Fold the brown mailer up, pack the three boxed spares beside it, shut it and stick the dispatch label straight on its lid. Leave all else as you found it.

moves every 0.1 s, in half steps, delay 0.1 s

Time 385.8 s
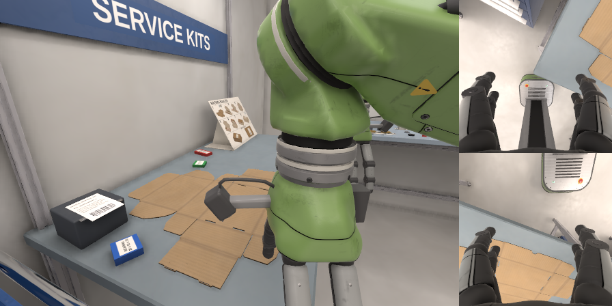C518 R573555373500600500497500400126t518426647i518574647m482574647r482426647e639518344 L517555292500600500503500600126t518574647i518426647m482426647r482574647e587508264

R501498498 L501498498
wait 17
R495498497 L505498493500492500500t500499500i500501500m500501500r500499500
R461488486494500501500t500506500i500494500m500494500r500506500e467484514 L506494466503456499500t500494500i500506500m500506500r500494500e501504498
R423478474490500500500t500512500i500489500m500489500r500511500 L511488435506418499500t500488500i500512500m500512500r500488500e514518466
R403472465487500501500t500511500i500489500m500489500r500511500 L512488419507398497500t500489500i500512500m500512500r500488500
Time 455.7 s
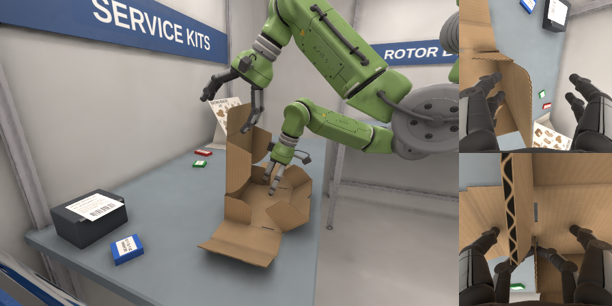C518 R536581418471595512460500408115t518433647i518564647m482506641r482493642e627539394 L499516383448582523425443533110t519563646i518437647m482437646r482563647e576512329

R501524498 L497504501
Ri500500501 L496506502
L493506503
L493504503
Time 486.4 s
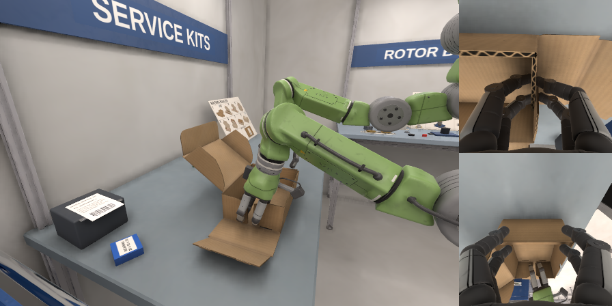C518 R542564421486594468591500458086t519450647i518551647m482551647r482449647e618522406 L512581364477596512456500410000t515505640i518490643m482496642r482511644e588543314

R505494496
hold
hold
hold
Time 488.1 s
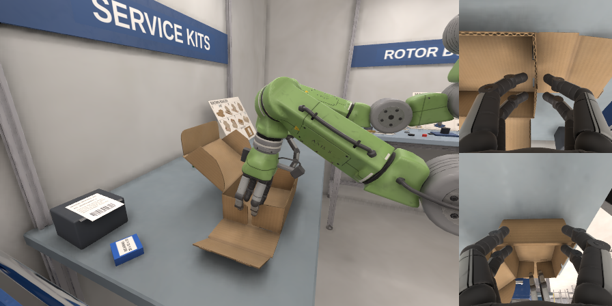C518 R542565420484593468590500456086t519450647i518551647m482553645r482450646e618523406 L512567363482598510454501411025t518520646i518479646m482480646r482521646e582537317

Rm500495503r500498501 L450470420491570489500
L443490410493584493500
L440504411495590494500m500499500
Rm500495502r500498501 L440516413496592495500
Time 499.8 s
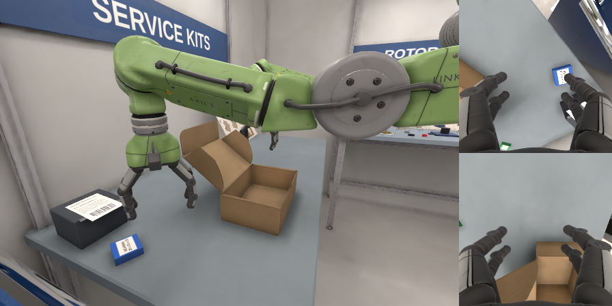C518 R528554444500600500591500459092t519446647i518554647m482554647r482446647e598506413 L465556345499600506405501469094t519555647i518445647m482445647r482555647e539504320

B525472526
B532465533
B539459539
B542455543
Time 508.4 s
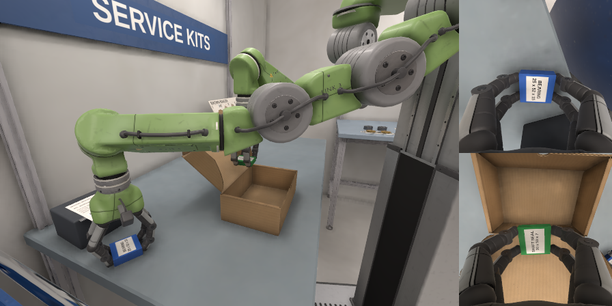C518 R514555399499600500460500408048t519467646i518531646m482531646r482468646e578516431 L443583345497600504419500441051t519536646i518469646m482468646r482534646e522511344

R540602515
R523602509500504500500
R509584504500502500500
R503558502e507520505
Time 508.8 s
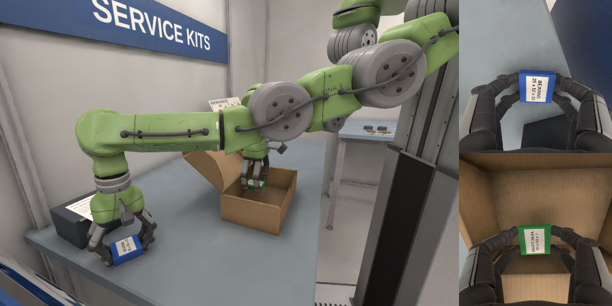C518 R521576402500600500455500411048t519467646i518531646m482531646r482468646e587529436 L443583345497600504419500441051t519536646i518469646m482468646r482534646e522511344

R502530501e503506502
hold
hold
hold
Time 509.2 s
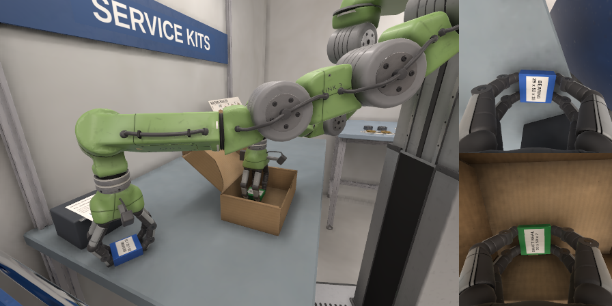C518 R521582402500600500455500411048t519467646i518530646m482531646r482468646e589532436 L443583345497600504419500441051t519536646i518469646m482468646r482534646e522510345

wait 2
L504498501
L507496500
L509496501
L506496502
hold
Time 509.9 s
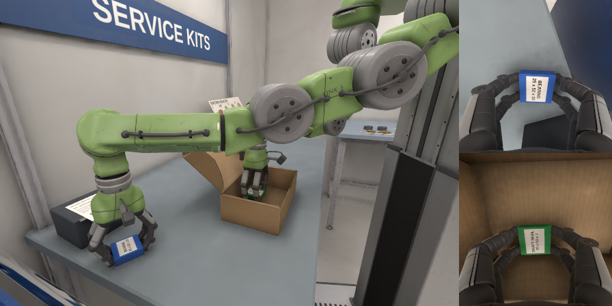C518 R521582402500600500455500410048t519467646i518530646m482531646r482468646e589532436 L444583345497600504419500441051t519536646i518469646m482468646r482535646e523511344

hold
Rt500507499i500490498m500490498r500511498 L519472494500492500500
Rt500501500i500499500m500499500r500501500 L537448484498484499500
R503496502t500499500i500501500m500501500r500499500 L565442476496472499500
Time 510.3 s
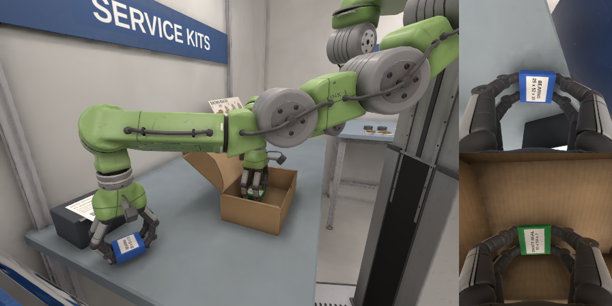C518 R520582402500600500455500410049t519466647i518531646m482532646r482467646e589532436 L446579344497600504422500438051t519536646i518469646m482468646r482534646e524513344

R504488501t500499500i500501500m500501500r500499500 L588446473496462499500
R504450501t500498500i500501500m500501500r500498500 L604454479497458498500
R504412501501500503500t500497500i500502500m500502500r500498500 L606458487497458498500
R510396492499500509500t500491500i500511500m500510500r500491500 L607464500498460499500
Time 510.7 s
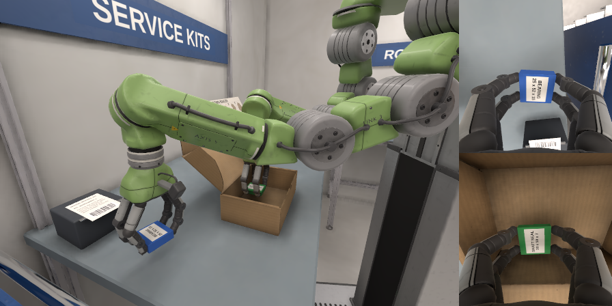C518 R521575402500600500455500410054t519464647i518533647m482534647r482465647e588530436 L464569339495600501441498419051t519536646i518469646m482468646r482534646e540523343

R520396485497498515500t500488500i500514500m500513500r500488500 L607468510500462500500
R522396493497496522500t500492500e512482501 L606470522500468500500e589504512
R516396508497496529500 L604470532500472500500
R502406536497496529500 L600474544500476500500
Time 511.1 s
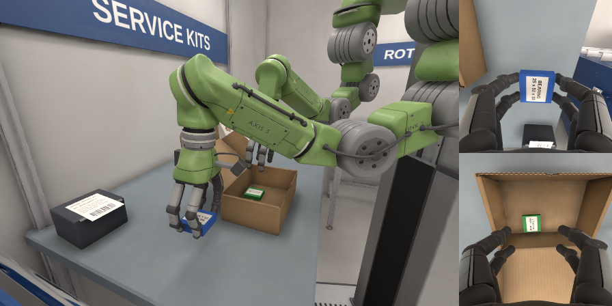C518 R524552400486599498458492410077t519453647i518546647m482546647r482454647e591524437 L486562342493600499464496407051t519536646i518469646m482468646r482534646e560528345

R490420561499496526500 L597478554502480501500
R476434578500498522500m500501500 L591480562503486499500
R469446585500498517500e501500513 L586484569503492499500
R465456590501498513500 L580488574
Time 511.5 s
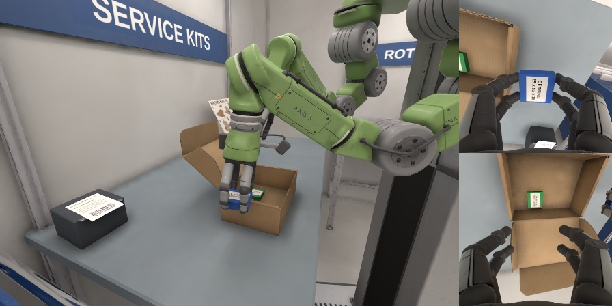C518 R520536413468595495462482409078t519453647i518547647m482547647r482453647e597522441 L506557353491600499476497403051t519536646i518469646m482468646r482534646e579529348

R461464592500500510500 L577492579501502498500
R460472594502500508500 L573496584502506497500
R459478596503500507500 L570502589504510498500
R456482596501502506500e459500513 L563510592502516497500e527488489
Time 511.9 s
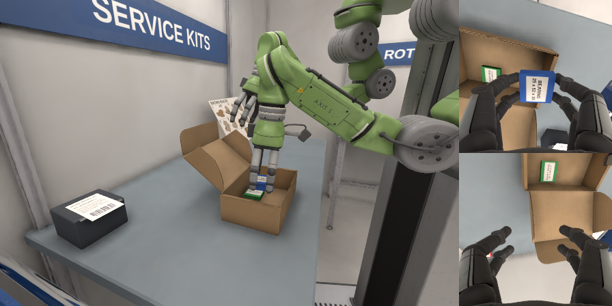C518 R511529433462592494465480409078t519453647i518547647m482547647r482453647e594521443 L522556371491600500475497403051t519536646i518469646m482468646r482534646e592528348

R455486595e453498519 L558520593502520494500e514490493
R455492595502504501500e453490523 L550538590502522494500e502506497
R453498597503504499500e454486529 L542556580502522494500e497518501
R455502595501504498500e474490516 L527578552502516497500e501534498
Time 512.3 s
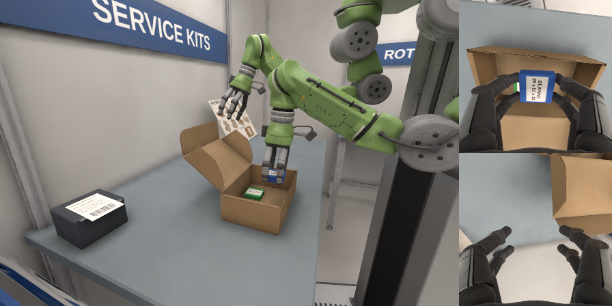C518 R501527453461592495463479409078t519453647i518547647m482547647r482453647e584520447 L533562390493600501461498408051t519536646i518469646m482468646r482534646e595527346

R455504595501504496500 L514592526504508498500
R454510592502506494500 L507580507
R451514593502506494500 L504556501
R452522588502506494500 L503530499
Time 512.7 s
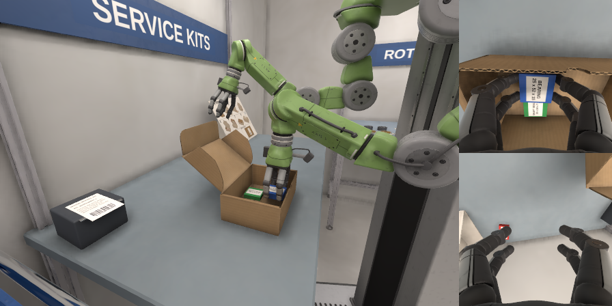C518 R490529474464593496460481410078t519453647i518547647m482547647r482453647e574514455 L536579395495600502456500410051t519536646i518469646m482468646r482534646e595535346

R454526589503508492500
R454534585502510489500
R454540582502510487500
R454550578502510487500
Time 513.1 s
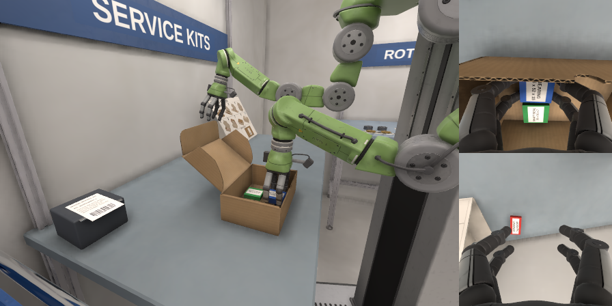C518 R480535493472596498454485413078t519453647i518547647m482547647r482453647e561510464 L536582395495600503456500410051t519536646i518469646m482468646r482534646e596537345

R457558574503512485500
R460568565504514483500
R464576556505516482500
R470588540505516482500
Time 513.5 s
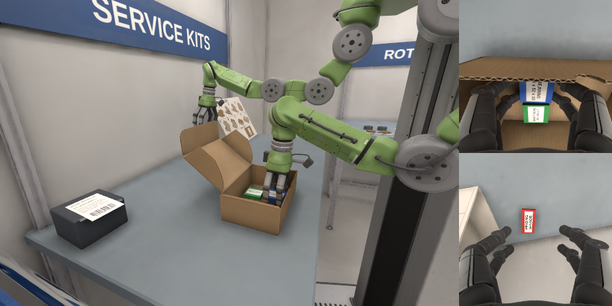C518 R471549509486599500445492417078t519453647i518547647m482547647r482453647e549505474 L536582395495600503456500410051t519536646i518469646m482468646r482534646e596537345

R478588526504514483500
R489558509504508491500
hold
R502502494
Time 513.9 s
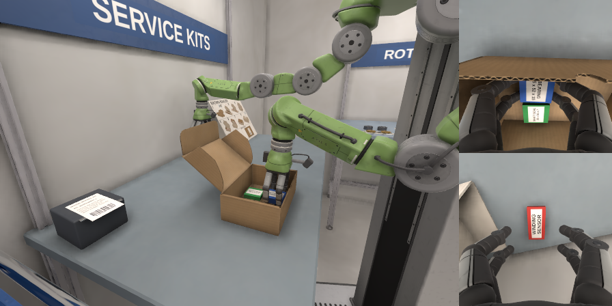C518 R467564515497600503438500422078t519453647i518547647m482547647r482453647e539501478 L535582396495600503456500410051t519536646i518469646m482468646r482534646e596537345

hold
hold
hold
R501498496 L499500497
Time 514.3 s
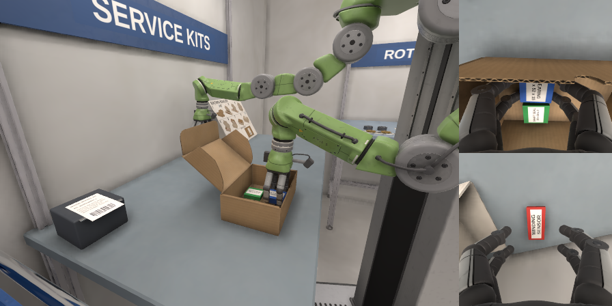C518 R467564515496600503438500422078t519453647i518547647m482547647r482453647e539502478 L536582395495600503456500410051t519536646i518469646m482468646r482534646e596537345

R499498494 L499500497
hold
hold
hold
R502524497500502500500t500505500i500494500m500494500r500506500 Lt500495499i500509498m500511498r500488498
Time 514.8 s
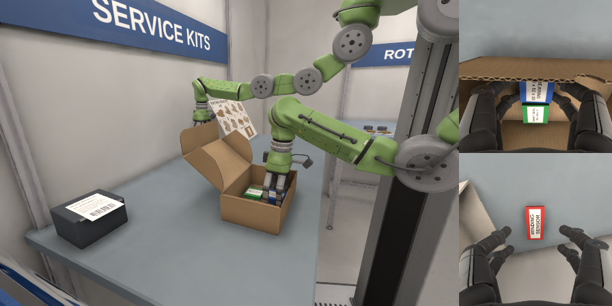C518 R467564514496600504438500422078t519453647i518547647m482547647r482453647e539502478 L535582395495600503456500410051t519536646i518469646m482468646r482534646e596537345

R501554496500504500500t500511500i500489500m500489500r500511500 Lt500501500i500501500m500501500r500499500
R502572497t500511500i500488500m500488500r500512500 L499498497i500499500m500499500r500501500
R501572498t500511500i500488500m500488500r500512500 L499490497t500501500i500498500m500498500r500501500
R501554498t500512500i500488500m500488500r500512500 L501450498t500502500i500498500m500498500r500501500
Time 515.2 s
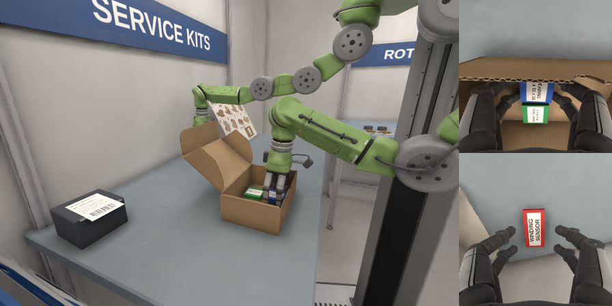C518 R467574514496600503437500423060t519462647i518538647m482539647r482461647e538504478 L535582395495600503456500410054t519537646i518468646m482467647r482536647e596537345

R502532497t500502500i500498500m500498500r500502500 L501412496500502500500t500503500i500498500m500498500r500502500
R504512498t500506498i500491498m500491498r500509498 L488408472498510496500t500506500i500491500m500491500r500506500
R504504498t500501500i500499500m500496500r500504500 L472424449497518493500t500504500m500492500
Rt499500500i500500501m500495500 L457442432495528497500
